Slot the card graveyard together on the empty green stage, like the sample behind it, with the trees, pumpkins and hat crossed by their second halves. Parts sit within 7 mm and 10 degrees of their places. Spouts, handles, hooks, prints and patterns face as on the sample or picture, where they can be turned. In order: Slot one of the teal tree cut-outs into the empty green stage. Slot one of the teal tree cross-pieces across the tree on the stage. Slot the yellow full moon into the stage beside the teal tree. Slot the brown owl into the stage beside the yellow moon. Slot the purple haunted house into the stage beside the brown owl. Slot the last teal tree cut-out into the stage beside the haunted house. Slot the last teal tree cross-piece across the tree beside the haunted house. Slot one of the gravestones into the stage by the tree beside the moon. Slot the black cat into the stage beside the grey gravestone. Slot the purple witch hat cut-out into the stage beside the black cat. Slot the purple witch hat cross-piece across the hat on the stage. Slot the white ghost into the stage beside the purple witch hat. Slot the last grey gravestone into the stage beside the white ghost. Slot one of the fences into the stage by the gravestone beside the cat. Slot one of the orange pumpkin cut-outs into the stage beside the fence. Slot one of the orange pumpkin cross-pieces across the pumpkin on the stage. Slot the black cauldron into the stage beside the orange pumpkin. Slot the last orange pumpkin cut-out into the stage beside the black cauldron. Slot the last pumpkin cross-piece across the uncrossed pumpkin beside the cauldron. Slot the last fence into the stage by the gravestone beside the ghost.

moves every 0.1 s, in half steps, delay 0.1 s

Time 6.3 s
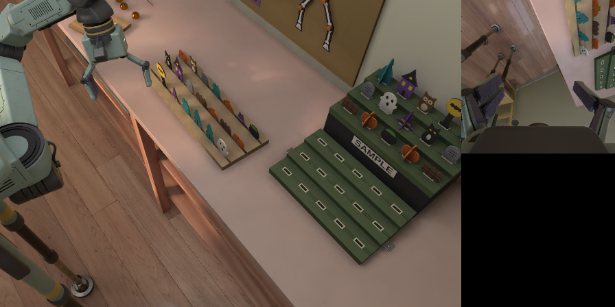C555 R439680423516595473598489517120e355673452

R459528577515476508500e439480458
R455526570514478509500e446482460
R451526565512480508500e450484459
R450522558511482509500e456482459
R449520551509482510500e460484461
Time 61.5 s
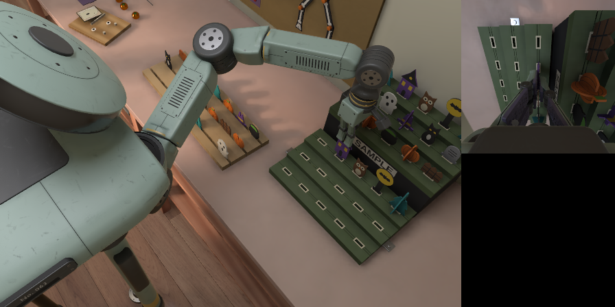C555 R581712408500600500580500560002e496663439

R500522500
R500510500
R501504501
R501504501499498501500
hold
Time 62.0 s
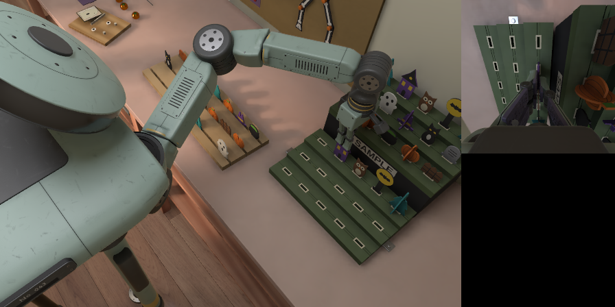C555 R581713408500600500580500560002e496664439

hold
R500502500500500500510
R500500500500500500514
hold
hold
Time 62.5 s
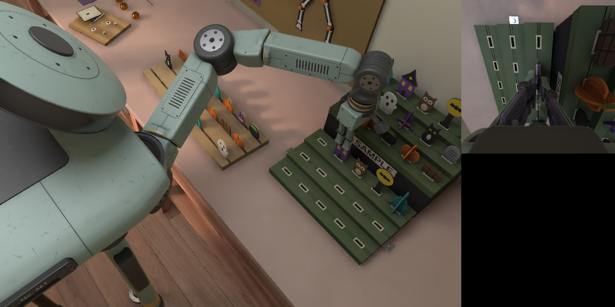C555 R581714408500600500580500561010e496664439

hold
R500496500
R500476500
R497452503
R478444517
